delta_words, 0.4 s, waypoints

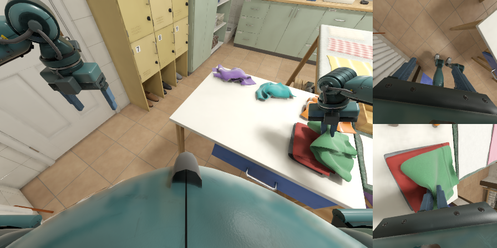R 519 412 285, 42 87 -27, 74 -50 -46, 10. L -267 283 294, 0 100 0, 100 0 3, 90. Base. Head 0 52. Camera 1335, 0 78 62, 100 0 0

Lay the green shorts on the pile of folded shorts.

R left 17 down 19 away 11 tipnear 2 tipright 2 close 4 L right 0 B500500500
